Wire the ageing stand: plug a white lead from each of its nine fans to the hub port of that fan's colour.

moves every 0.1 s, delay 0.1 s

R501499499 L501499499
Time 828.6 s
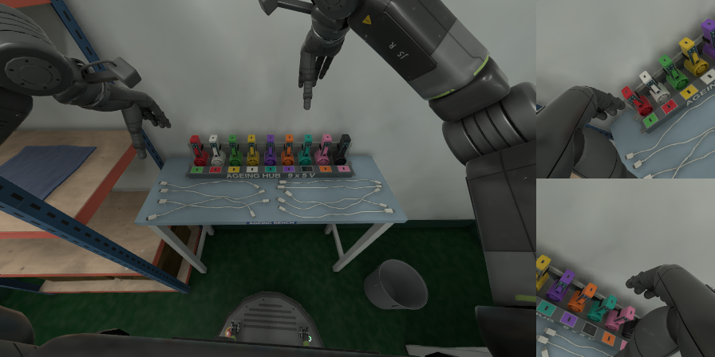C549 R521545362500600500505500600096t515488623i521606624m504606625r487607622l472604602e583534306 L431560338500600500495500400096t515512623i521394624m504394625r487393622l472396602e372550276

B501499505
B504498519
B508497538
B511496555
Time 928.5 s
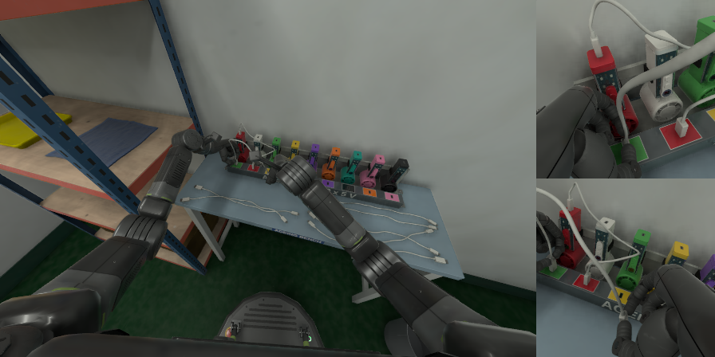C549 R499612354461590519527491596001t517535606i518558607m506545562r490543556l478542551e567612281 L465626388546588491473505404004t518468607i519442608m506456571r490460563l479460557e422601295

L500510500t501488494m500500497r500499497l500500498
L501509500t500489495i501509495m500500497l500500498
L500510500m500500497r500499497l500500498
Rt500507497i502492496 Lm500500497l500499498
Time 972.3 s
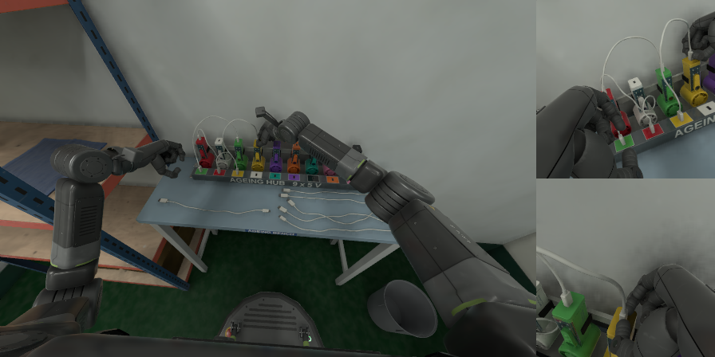C549 R488605392443582509506493600001t519535606i519557608m507545562r490544555l478542551e569577307 L432594348539590519492524403013t518472607i518433608m506456574r490460567l479461560e396610261

hold
R501504499500500500500
R501499499t500514493i503486491
R500498499t500505498i501495498
R501498499t500499500i501500500
Rt500499499i500502500
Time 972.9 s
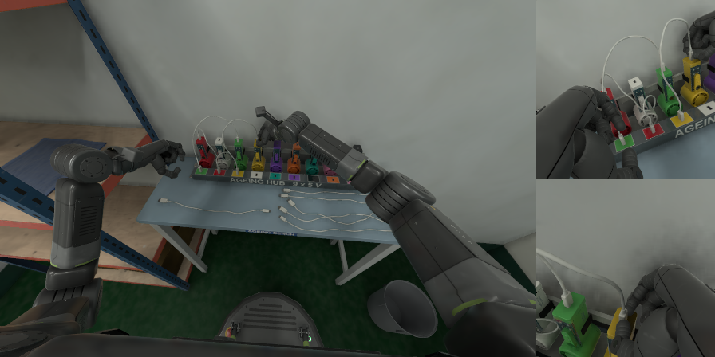C549 R488604391444582509506493600001t519535606i518557608m507545562r490544555l478542551e569577306 L432594348539590519492524403013t518472607i518433608m506456574r490460567l479461560e396610260

Rt501497501
Rt500497500i499503500
Ri500502500
Rt500500499
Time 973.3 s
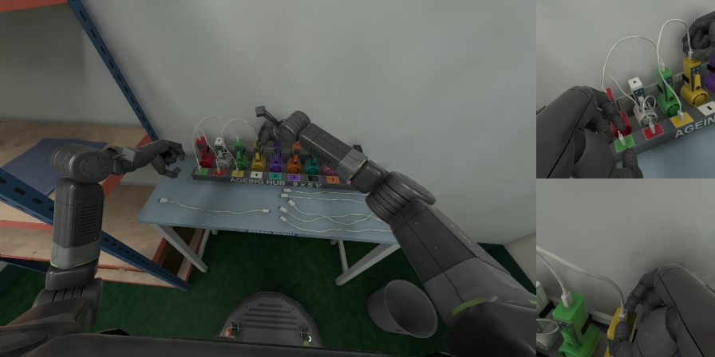C549 R488604391444582509506493600005t519532607i518559608m507545562r490544555l478542551e570577306 L432594348539590519492524403013t518472607i518433608m506456574r490460567l479461560e396610260

R501497499500500499500t499499500i499503500m500499505r500498504l500498504
R503492499498500493500t499496501i499506500m500498507l500499503
R505487498496501486500m500499508r500498507l501498506
R506483496496502483500t499497500m500500506r500499503l501499504
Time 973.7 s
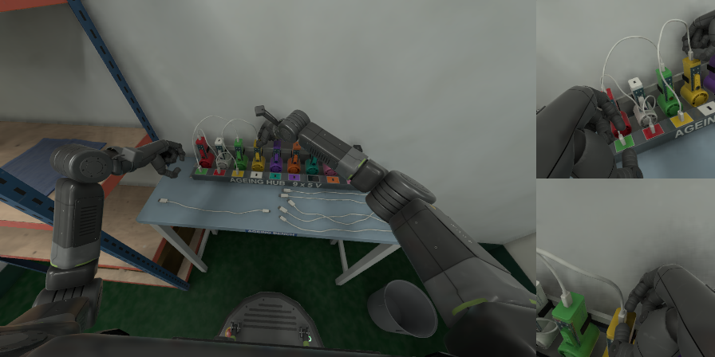C549 R488603391446584508506494600008t519531606i518563608m507544566r490542558l478540553e569576307 L432594348539590519492524403013t518472607i518433608m506456574r490460567l479461560e396610260

R506483492496502483500m500500505l500500503
R505484484496501486500r500500502l500500502e496478507
R505486476497501489500
R505487467498501492500r500500502l501500502
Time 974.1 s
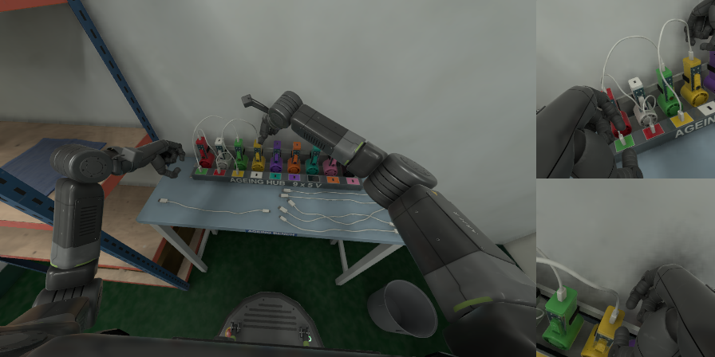C549 R491598388466594504507498600012t518528606i517567608m507543573r490541562l478540557e566566310 L432594348539590519492524403013t518472607i518433608m506456574r490460567l479461560e396610260

R504487461498501495500r500500502
R504486454l501500501
R504486449499500499500e521499495
R505486445r500499501e521498495
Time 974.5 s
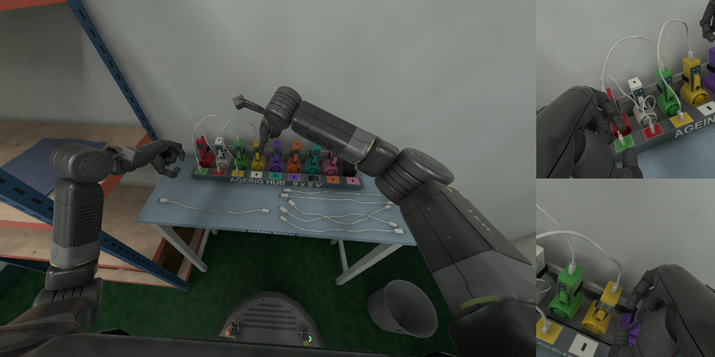C549 R493592373474597503508500600012t518528606i517567608m507543574r490541565l479540559e572564309 L433593347539590519492524403013t518472607i518433608m506456574r490460567l479461560e396610260

R505487444e518499495
R502491444e513502496
R500495448e508503497
R499498466e503502499
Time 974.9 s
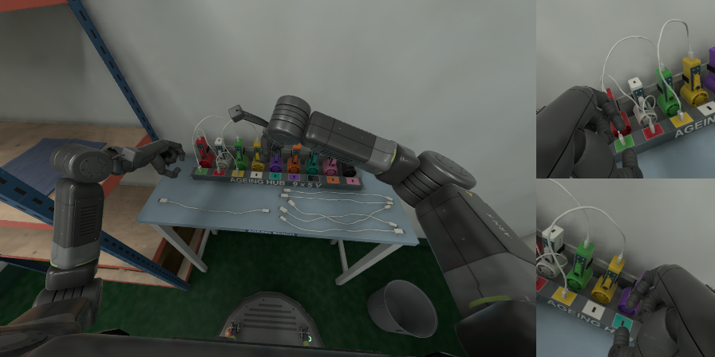C549 R494588352474597503509499600012t518528606i517567608m507543574r490540566l479539559e579564307 L432594348539590519492524403013t518472607i518433608m506456574r490460567l479461560e396610260

hold
hold
hold
R501499499
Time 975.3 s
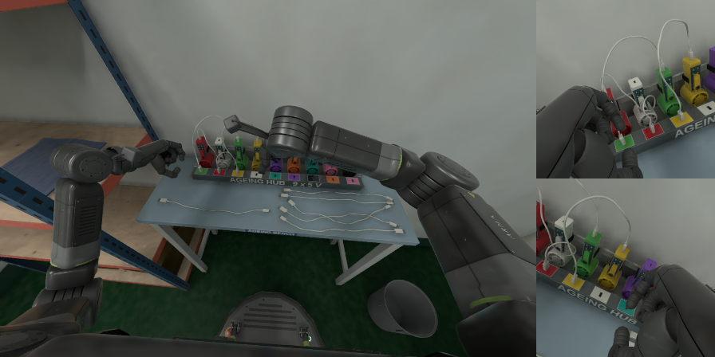C549 R494587343475597502508500600012t518528606i517567608m507543574r490540566l479539559e580564307 L432594348539590519492524403013t518472607i518433608m506456574r490460567l479461560e396610261

B500496499
B500484497
B500468494
B500454491
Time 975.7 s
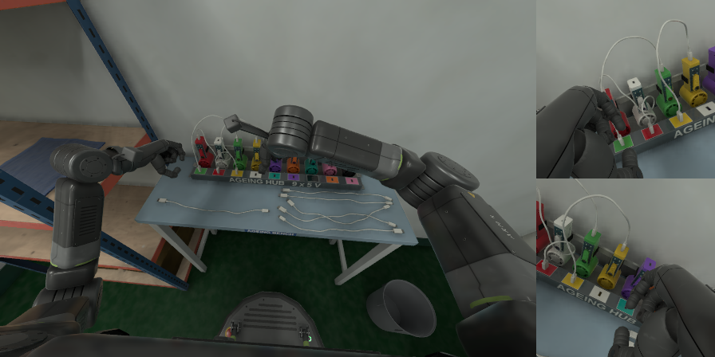C549 R495588343475597502508500600012t518528606i517567608m507543574r490540566l479539559e582564307 L433594348540590519492524403013t518472607i518433608m506456574r490460567l479461560e398610261

B499449490
B499452491
B500464493
B500481496
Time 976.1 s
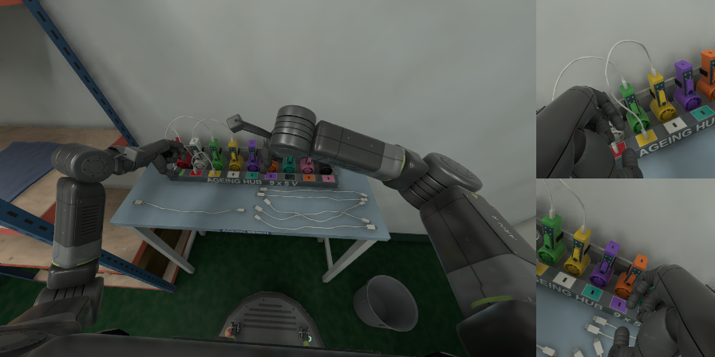C549 R494588343474596502508501600012t518528606i517567608m507543574r490540566l479539559e579565307 L433593348539590519492524403013t518472607i518433608m506456574r490460567l479461560e394610261

hold
hold
hold
hold
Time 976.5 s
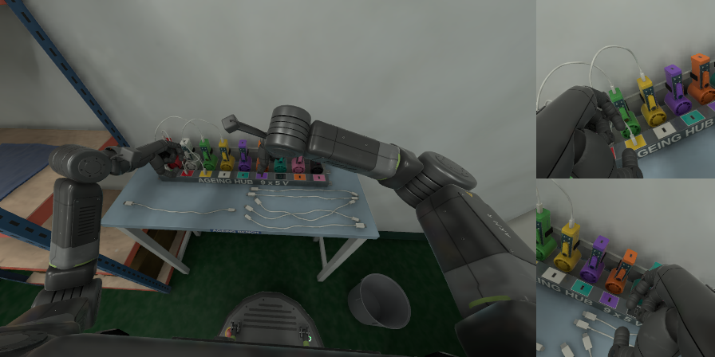C549 R493588343475597502508500600012t518528606i517567608m507543574r490540566l479539559e579564307 L432594348539590519492524403013t518472607i518433608m506456574r490460567l479461560e395610260

hold
hold
hold
hold
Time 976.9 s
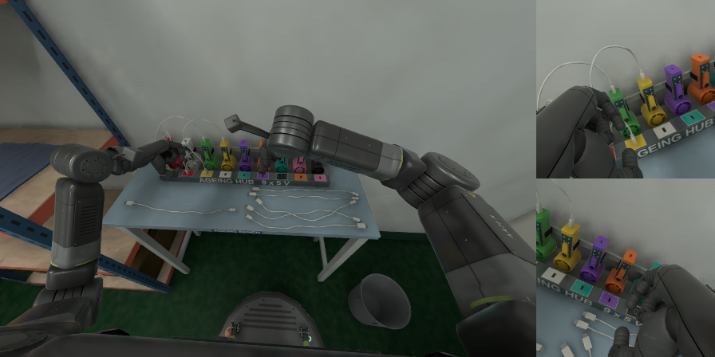C549 R494587343474597502508500600012t518528606i517567608m507543574r490540566l479539559e580564307 L433593348539590519492524403013t518472607i518433608m506456574r490460567l479461560e395610261

hold
hold
R522508500496496499500t500504500i500496500 L522511499499503506500t500499500i500501500
R542518501492493497500t500502500i500497499 L542524498498507511500
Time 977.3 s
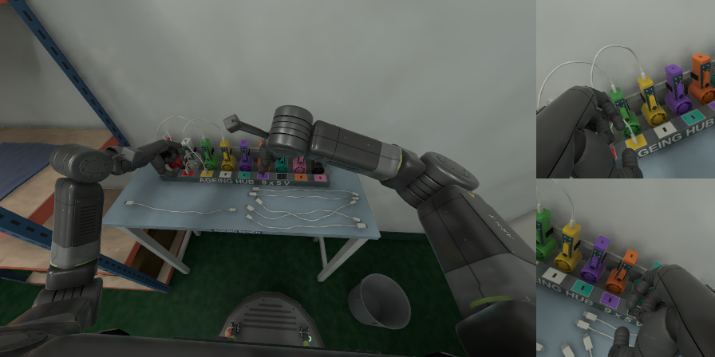C549 R494588343475597502508500600012t518528606i517567608m507543574r490540566l479539559e580564307 L432594348539590519492524403013t518472607i518433608m506456574r490460567l479461560e396610260

R555525501490491496500t500508497i501492496m500500498r500500498l500500498 L554531498498509514500
R553524501490491496500t500503500i501497500m499500501r500500501l500499500 L553530498498508515500
R551523501490491496500t500503499i501495499m499500500r500500499l500500499 L551530498498508515500
R550523501491491496500t500497502i500501502m500500502r500500501l500500501e534500477 L550531498498508514500
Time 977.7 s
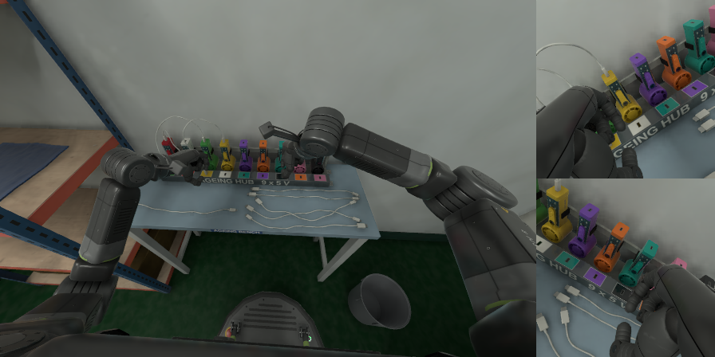C549 R512596343480597487498512599003t518533605i518560606m507543573r490540565l479539558e595568299 L450605347525596513478518404012t518472607i518434608m506456574r490460567l479461560e400612265

R551523501494491495500t500499500i500498500m500501500 L550531498497509514500
R552523501497491495500t500499501i499502501m500500501r500500501 L551531498497509514500
R551523501500491495500 L549530498498508513500
R550522500503492495500 L547531497499507512500
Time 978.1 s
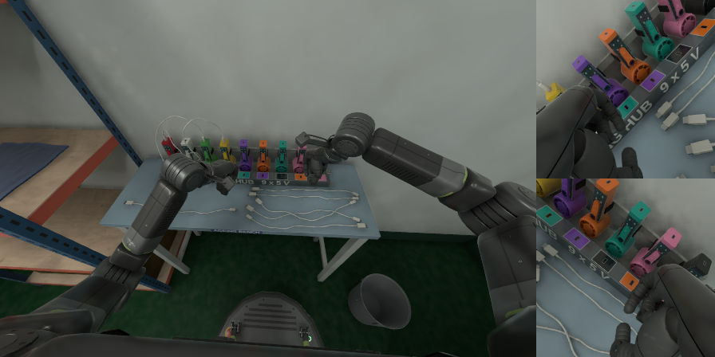C549 R533606344488597476486522597004t518532606i518560607m506544574r490540566l479539559e608568290 L469618347506600507464509407012t518472607i518434608m506456574r490460567l479461560e411614273

R549522500507491495500 L541530497499506510500
R549523500509491495500 L533528498499505508500
R549523500510491495500 L519517499
R548523500511491495500 L507506499
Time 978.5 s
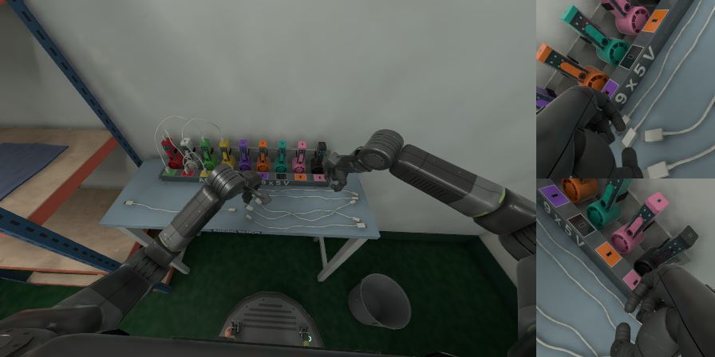C549 R556617345499599485474515596005t518532606i518561608m506543575r490540566l479539559e621569273 L486632346490599505455500411012t518472607i518434608m506456574r490460567l479461560e424616278

R547523500511492495500e520494466
R544524501510492495500
R538525501509493495500
R531526501507494496500
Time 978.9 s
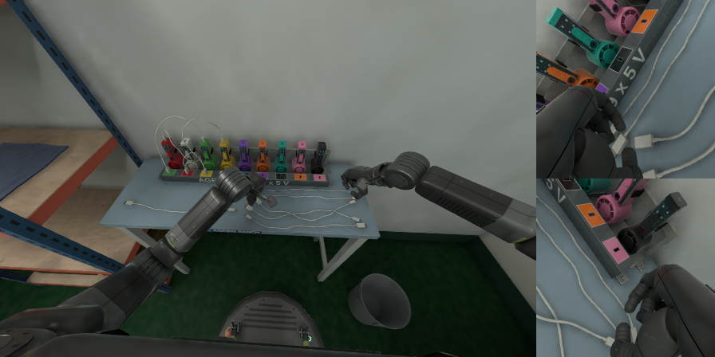C549 R573625346505600498465504594005t518532606i518561608m506543575r490540566l479539559e627568263 L487633346491599505455500411012t518472607i518434608m506456574r490460567l479461560e424616278

R518517501504496497500
hold
R499499500
hold
